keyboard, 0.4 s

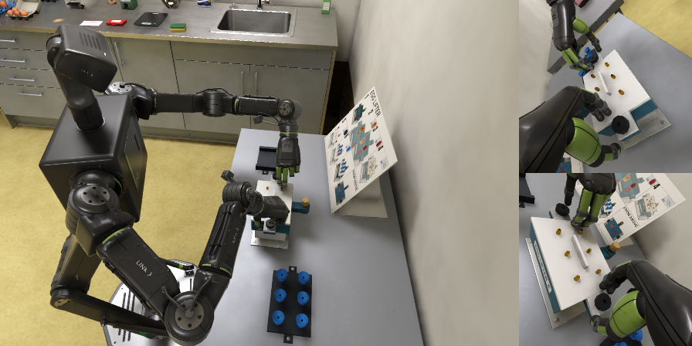R 36 817 622, 0 100 0, 85 0 52, 42, tips 15 18 124, 24 75 126, 6 76 125, -10 40 62, -22 40 55. L 85 818 819, 5 100 -1, 10 0 100, 44, tips 15 -17 124, 23 -77 126, 6 -76 125, -10 -40 66, -21 -39 59. Base. Camera 938, 1 70 71, 100 -1 0

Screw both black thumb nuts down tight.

R> d1 r10 x1 ring 0 0 3 little 0 0 4 L> a6 r11 w7 e1 j1 x2 thumb 1 -1 0 index 0 1 0
